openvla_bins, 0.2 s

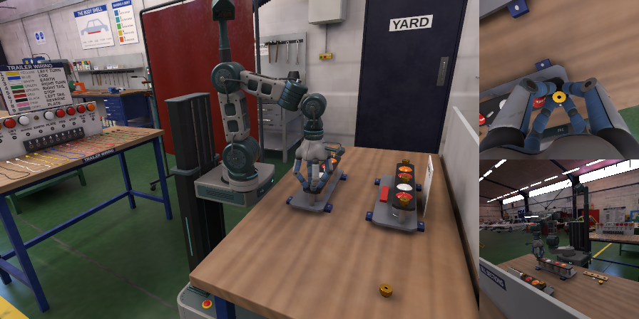R 246 80 934, 7 94 35, -99 3 10, 22, tips 0 -21 158, 21 0 158, 0 21 157, -21 0 158. Base. Camera 524, -7 -93 -35

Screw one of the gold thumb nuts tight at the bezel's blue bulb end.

128 128 128 128 130 128 60 128 122 127 134 128 128 128 134 128 123 128 128 128 128 128
